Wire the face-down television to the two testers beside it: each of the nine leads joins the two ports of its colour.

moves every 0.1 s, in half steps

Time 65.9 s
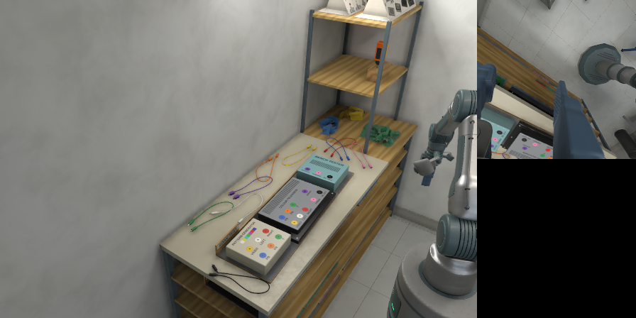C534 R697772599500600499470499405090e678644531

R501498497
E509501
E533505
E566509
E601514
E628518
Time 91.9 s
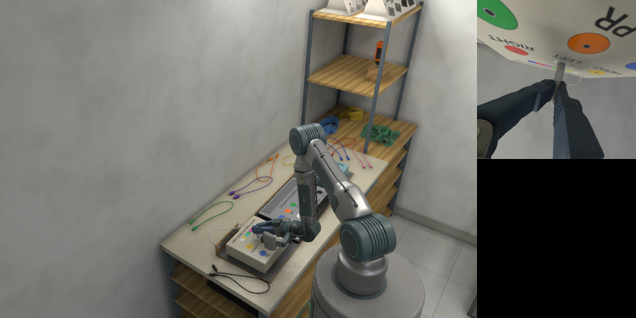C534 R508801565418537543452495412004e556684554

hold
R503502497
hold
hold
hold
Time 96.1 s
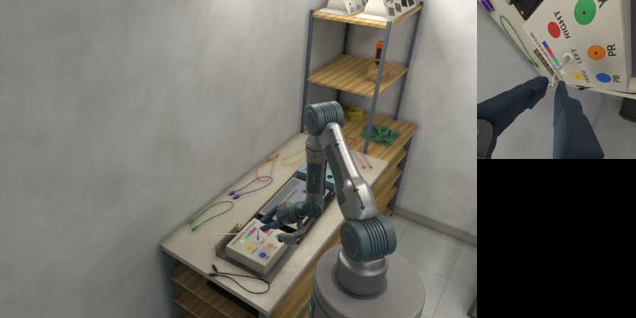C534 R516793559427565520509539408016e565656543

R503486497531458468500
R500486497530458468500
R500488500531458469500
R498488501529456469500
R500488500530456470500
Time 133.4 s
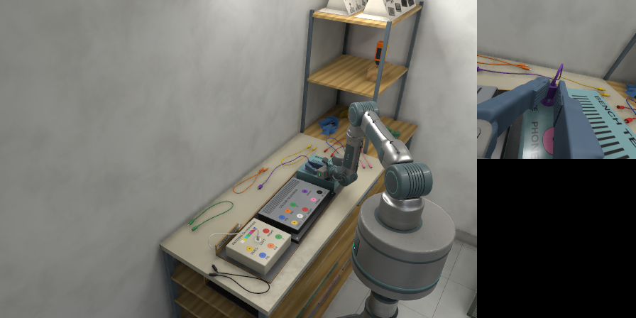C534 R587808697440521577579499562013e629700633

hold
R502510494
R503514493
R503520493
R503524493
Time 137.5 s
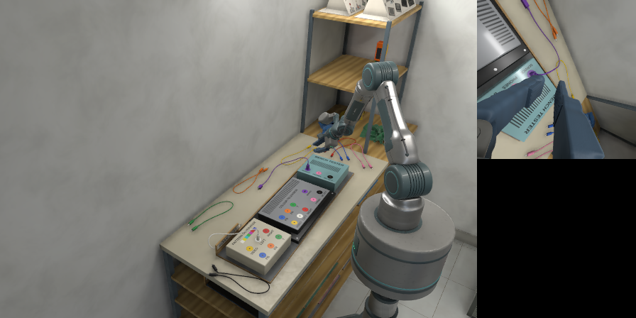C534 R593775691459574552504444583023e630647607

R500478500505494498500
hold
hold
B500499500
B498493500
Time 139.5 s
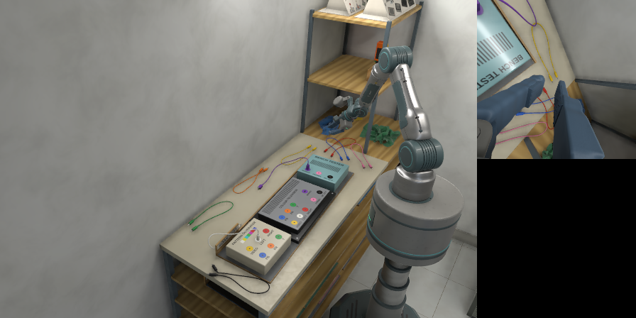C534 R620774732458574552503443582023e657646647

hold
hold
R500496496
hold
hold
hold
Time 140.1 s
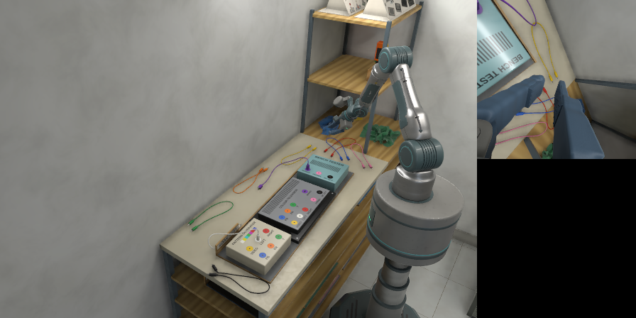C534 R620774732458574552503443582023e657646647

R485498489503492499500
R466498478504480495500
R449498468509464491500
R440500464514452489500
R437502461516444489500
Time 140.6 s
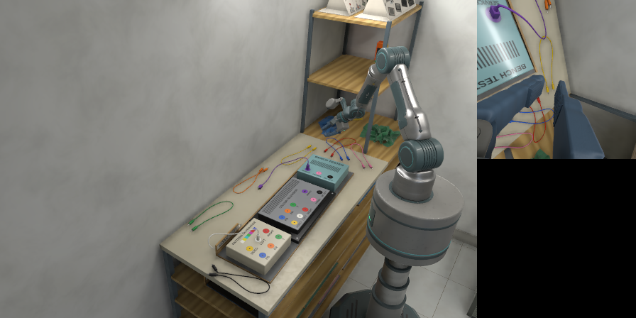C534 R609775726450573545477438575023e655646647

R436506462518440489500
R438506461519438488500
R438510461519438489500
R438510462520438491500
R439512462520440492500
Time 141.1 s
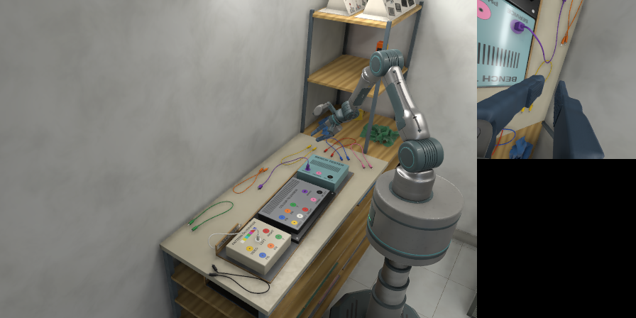C534 R593777717437573527438432539023e650650649

R442512462519440493500
R442514462519438495500
R445516462521438495500
R446518463522438495500
R446516463520440495500
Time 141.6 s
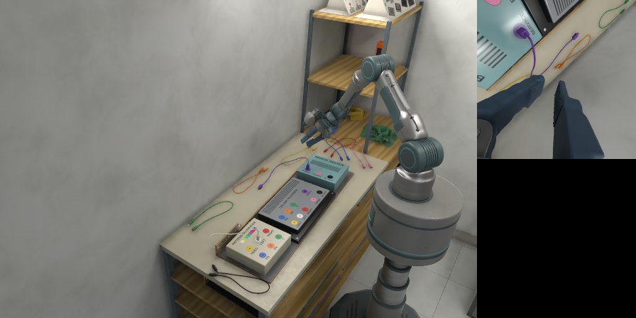C534 R578782708433574504426433488023e643657652

R447518465521440497500
R448520464521438498500
R450520465522438498500
R452522467522440498500
R452522467521440498500
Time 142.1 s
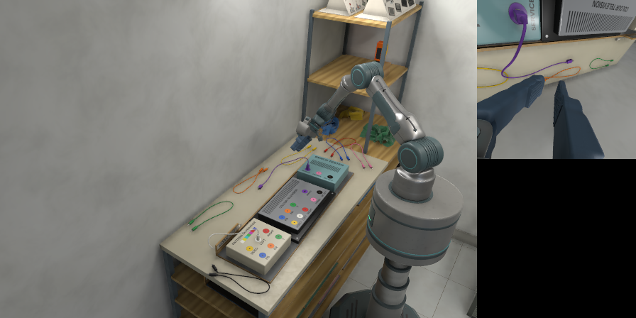C534 R565788700438576483445442440023e634665654

R454522468521440497500
R453522467521440497500
R454524467522440496500
R454524468521440497500
R456524469521438498500
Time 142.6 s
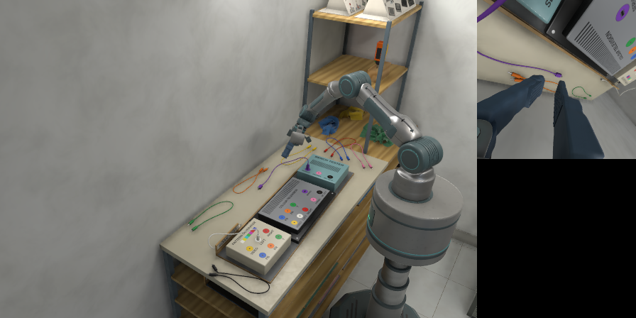C534 R552795692454583468486457411023e622675654

R457526469522438498500
R456526471522440496500
R456526472522440497500
R458526471520440495500
R458528472521440496500
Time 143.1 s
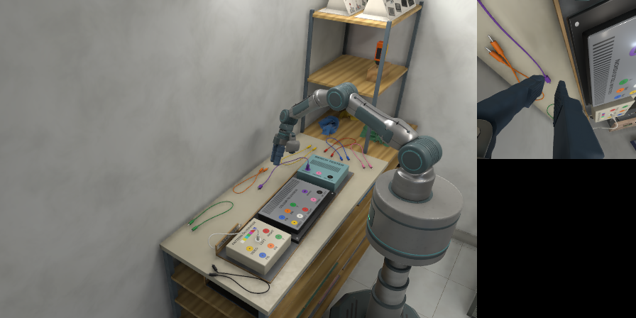C534 R541803685476590464535474410023e609687650

R456530472523440494500
R453534472522442494500
R443542466518450496500
R436550462516460499500
R440550465512474502500
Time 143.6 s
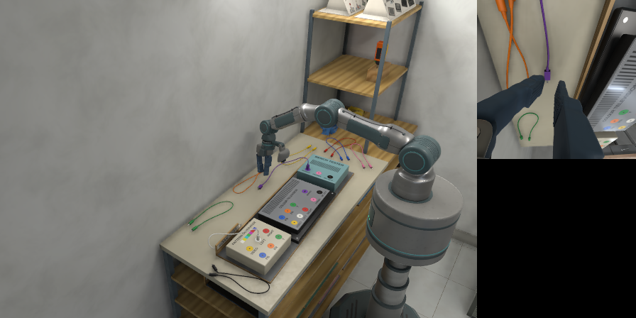C534 R527814678493596472571485431023e596703642

R452540472507484504500
R474522484504494504500
hold
hold
hold
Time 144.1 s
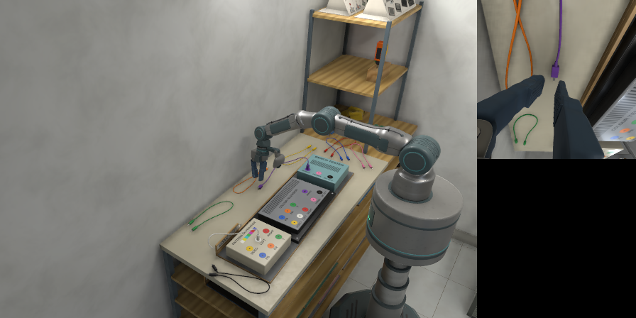C534 R522819675493596474574488434023e592711639

R513510502500500500503
R519524507500502500500
R524538506
R518542502
R511538498
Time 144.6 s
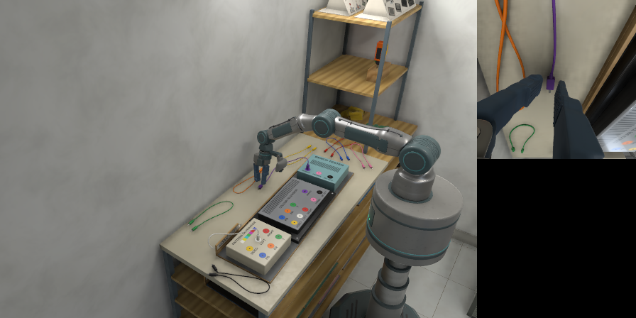C534 R526827677493596474574488434026e594715641

R506530495
R502520493
R502516493
hold
R502500496
hold
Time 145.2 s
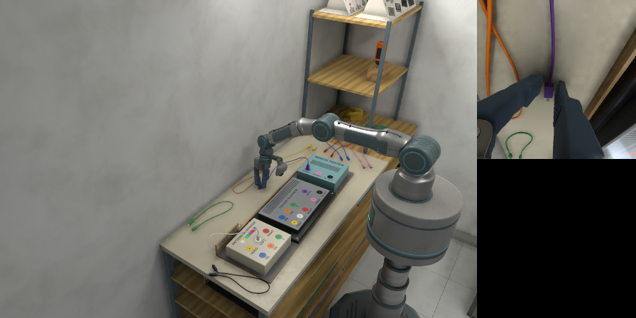C534 R526832676493596474574488434026e594720640

R502498496500500500474
hold
hold
hold
hold
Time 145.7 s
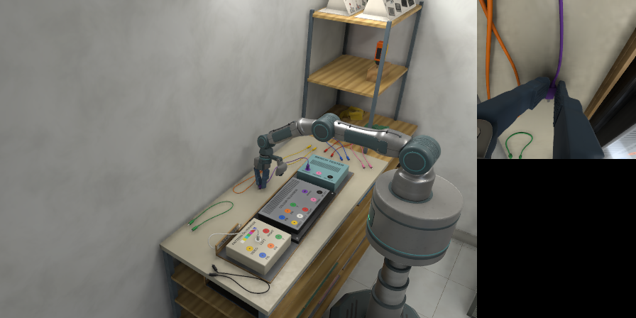C534 R526832676493596474574488434013e594720640

hold
R503492494
R507480493
R512454492504500496500
R518426490510500491500
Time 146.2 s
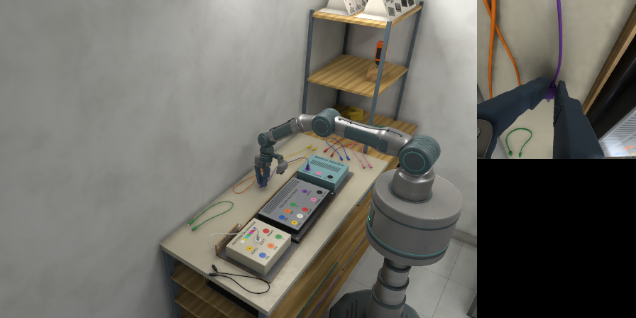C534 R527826675494597476573488433013e593714640

R520414487518498487500
R523418487524498481500
R518440490519498483500
R509468495512498489500
hold
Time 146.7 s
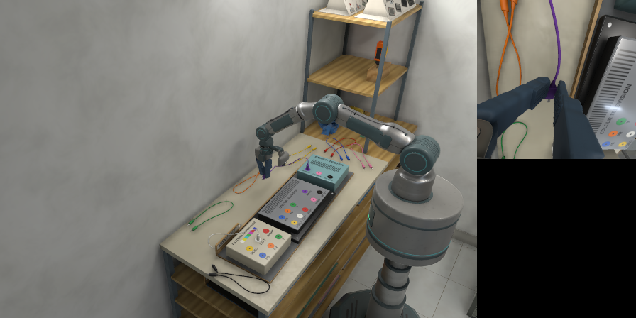C534 R531812674505599490573489433013e591694634

hold
hold
hold
R509472492506502495500
R519446488514502485500
R532414482526502475500
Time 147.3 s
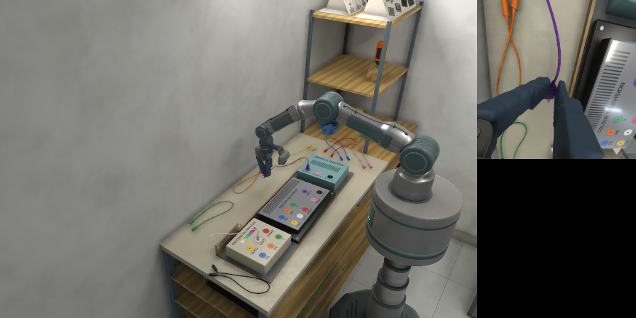C534 R532808673509599494572489432013e591689631

R544396477534504464500
R554386470543506456500
R562390465546506452500
R576408456547506451500
R586432448547506450500
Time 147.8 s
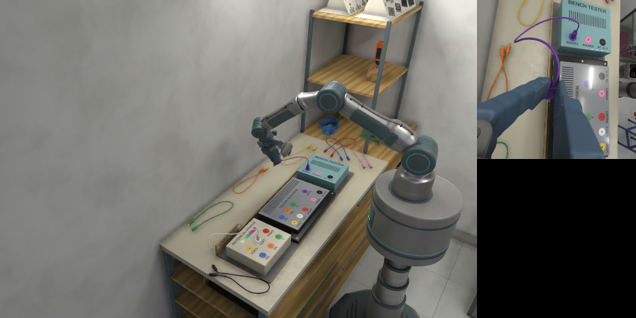C534 R546782666543587526566490425013e589671615

R594476442546506450500
R593514440547506451500
R586552445547506451500
R578574450545506452500
R568592455540504458500
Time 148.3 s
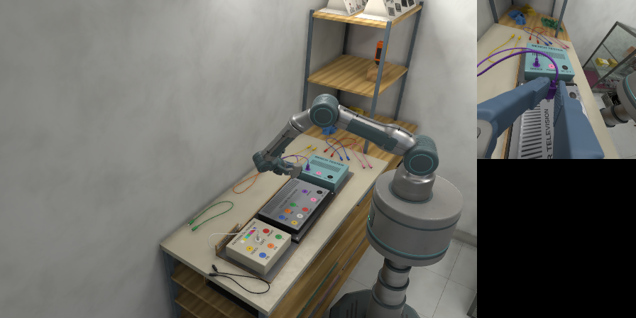C534 R568787652573546551559496419013e579684602

R559594459532502467500
R546582469518502481500
R535562478508502491500
R519534488
hold
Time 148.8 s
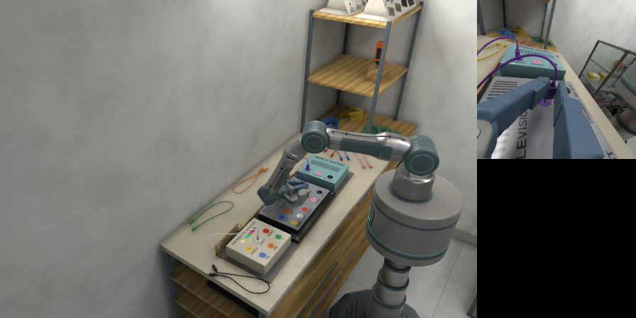C534 R578806645580523556558499418013e572707598

hold
hold
hold
hold
R502498501
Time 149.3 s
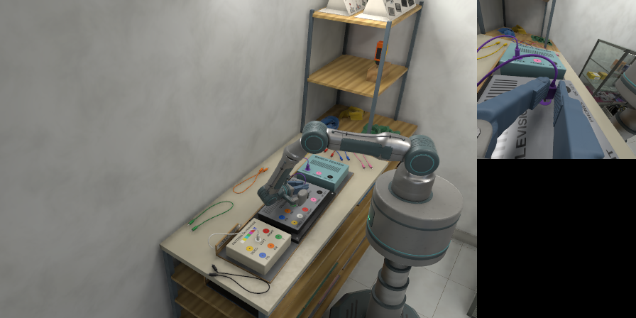C534 R578806645579524556558499418013e572707598

R504498503
hold
hold
hold
R505502507
R509508513
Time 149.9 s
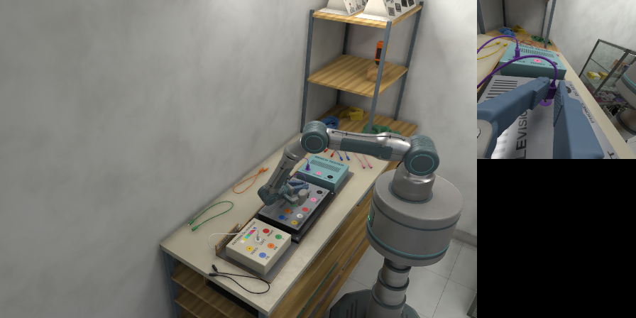C534 R579806646579524556558499418013e573707599

R510514512
R507516508
R505516503
R502512500
hold
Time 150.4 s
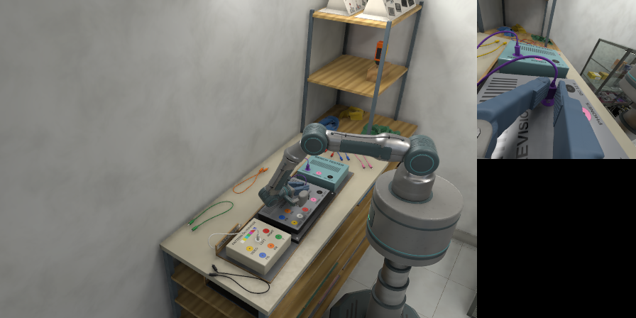C534 R580810648580524556557500418013e573711600

hold
hold
R503510500
R500516500
R500522500
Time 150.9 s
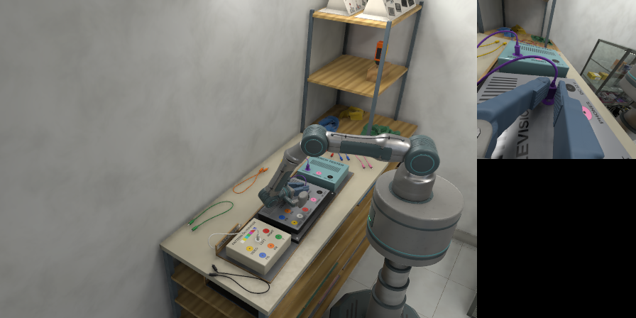C534 R580810648580522556557500418013e573712600

R500524500
R501522502
hold
hold
R502504501
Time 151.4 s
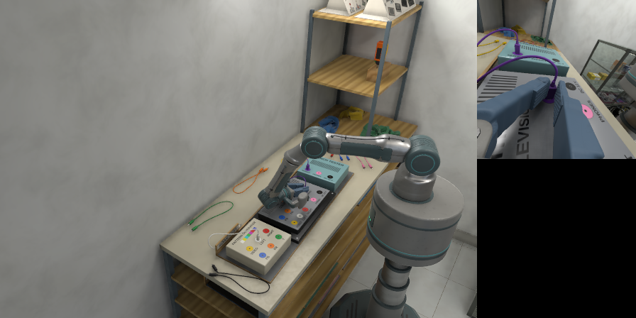C534 R580811648580522556557499418013e573714600

R502494501
R502492501
hold
hold
hold
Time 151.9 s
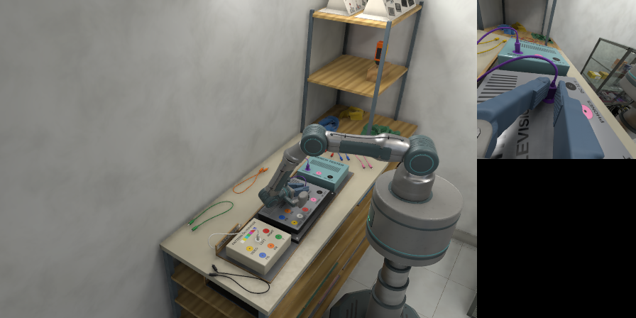C534 R580811648580524555557499418013e573712601

hold
R500500500
R502508500
R500510500
R502510501499500502510
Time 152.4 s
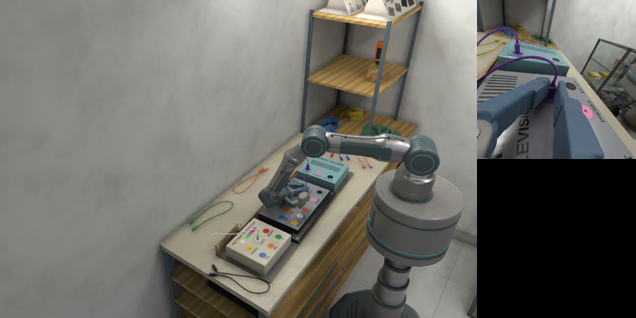C534 R580812648580523556557500418013e573713600

R501506502498500501509
R500500500
R493492492
R483484484
R470470473499500504500
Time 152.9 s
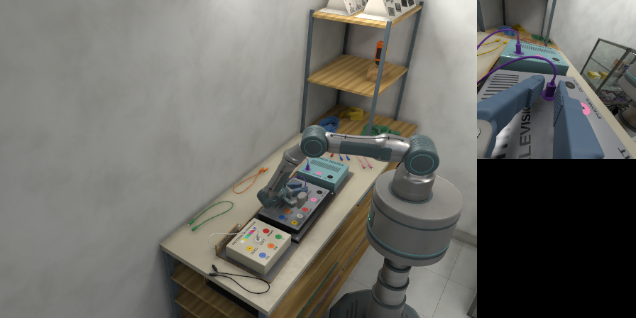C534 R577810646580524556557499418022e572713599

R465458467495502509500
R471448524519506516500
R486442485474508529500
R495442492462508530500
R501448496451504528500
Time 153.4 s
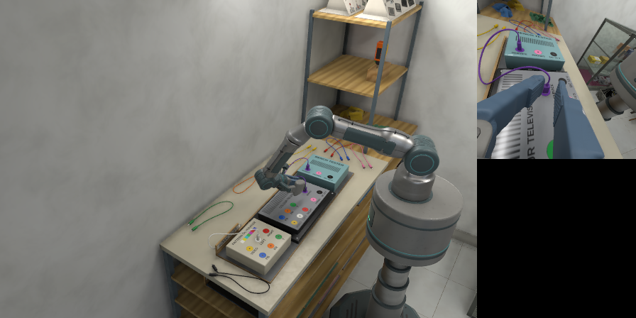C534 R572797641575549544554492416022e575690598

R503450497448498528500
R503450497448494531500
R503446498450492533500
R502444499454488535500
R502442499460484540500
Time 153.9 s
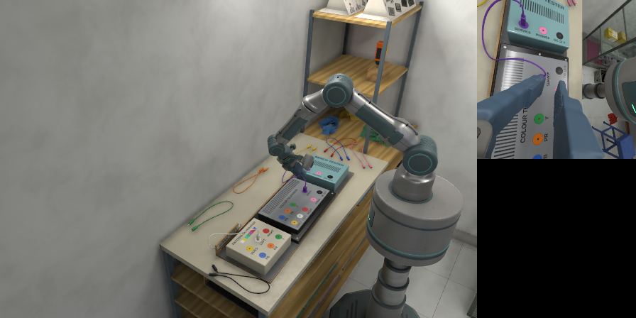C534 R572785640553582520565475429022e592660605

R501440497464480540500
R502434499470472534500
R501430502476460525500
R504428502483450514500
R505428502486444507500
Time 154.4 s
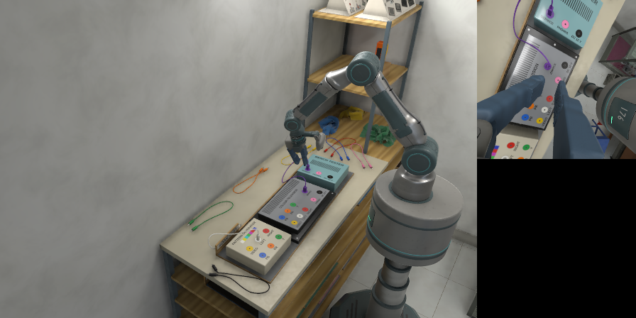C534 R572768641527596511589479460022e612638604

R504428500488442502500
R505430503492444502500
R506440501494450503500
R506452502496462502500
R504472500498478500500
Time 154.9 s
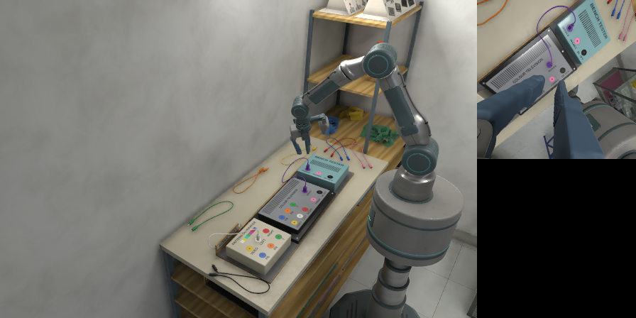C534 R573753642519597515598480502022e624629599

hold
hold
hold
E498500
E482500
E452500
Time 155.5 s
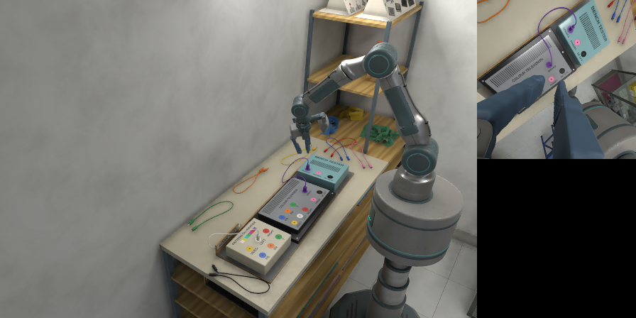C534 R573753642519597515598480504022e625628598

E417500
E387500
E371500
E372500
E392500
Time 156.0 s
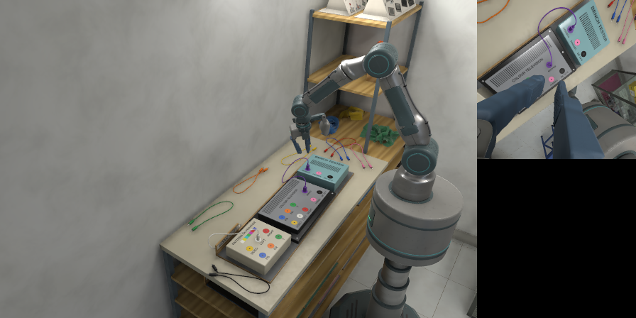C534 R573753642519597515598480504022e625628598

E426500
hold
hold
hold
hold
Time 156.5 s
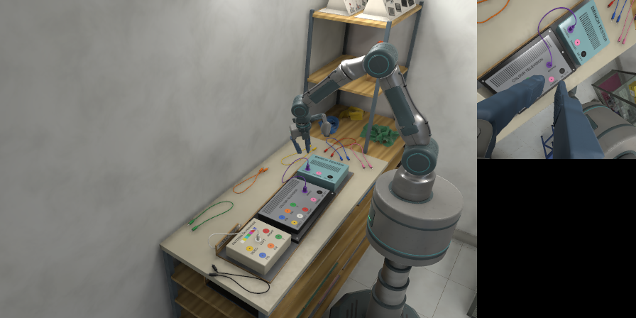C534 R573753642519597515598480504022e625628598

hold
hold
R497492512500508504493
R491488524500518510500
R486486535501534516500
R486488540502546520500
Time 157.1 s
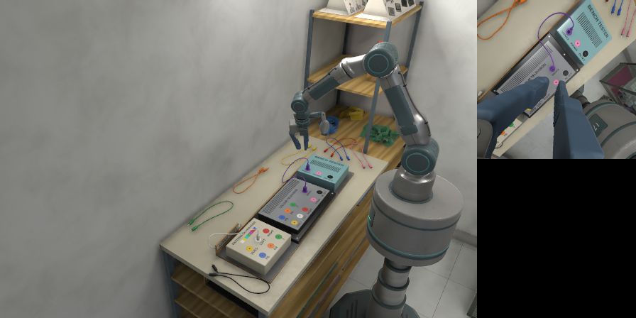C534 R571751647514598512598487487015e626628600

R484492541501554522500
R485496540499556523500
R485502538497558522500
R486506538496560521500
R486510537494560519500
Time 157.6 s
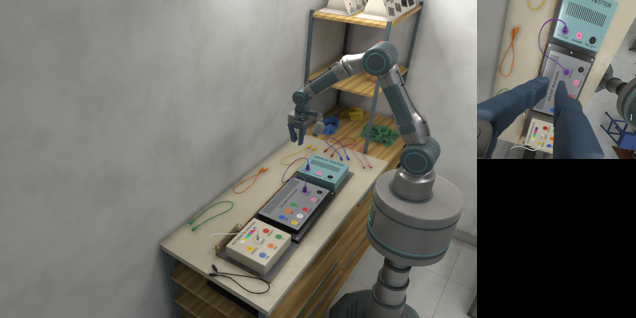C534 R566752658501600506580503440015e627630607

R484512537495560518500
R485516535493560516500
R486520537491560517500
R487522535492558516500
R488524533490558515500
